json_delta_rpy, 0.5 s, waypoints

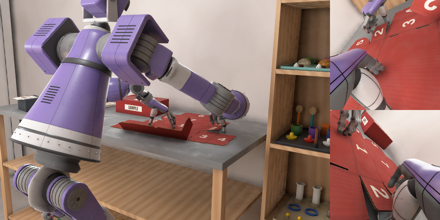R 658 -161 9, 32 24 -91, 41 84 37, 29, tips 15 16 107, 16 78 107, 6 43 74, -10 40 66. L 520 62 15, 3 -3 -100, -66 75 -4, 96, tips 15 13 123, 21 -106 124, 4 -107 126, -13 -107 122. Base. Camera -741 -844 433, 80 56 -21, 58 -82 1

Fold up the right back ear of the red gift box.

{"right": {"position": {"x": 0.3, "y": 34.2, "z": 33.9}, "rotation": {"roll": 2.5, "pitch": -1.8, "yaw": 2.7}, "grip": 0.30, "thumb": {"thumb_x": 2.0, "thumb_y": 1.0, "thumb_z": 0.0}, "index": {"index_x": 0.2, "index_y": 0.0, "index_z": 0.0}, "middle": {"middle_x": 0.0, "middle_y": 0.3, "middle_z": -0.3}, "ring": {"ring_x": 0.0, "ring_y": 0.0, "ring_z": 0.1}}, "left": {"position": {"x": -1.8, "y": -0.8, "z": -14.5}, "rotation": {"roll": -0.4, "pitch": 0.3, "yaw": -0.5}, "grip": 0.92, "thumb": {"thumb_x": 2.0, "thumb_y": -20.7, "thumb_z": 4.9}, "middle": {"middle_x": 1.0, "middle_y": 5.0, "middle_z": 1.0}}}
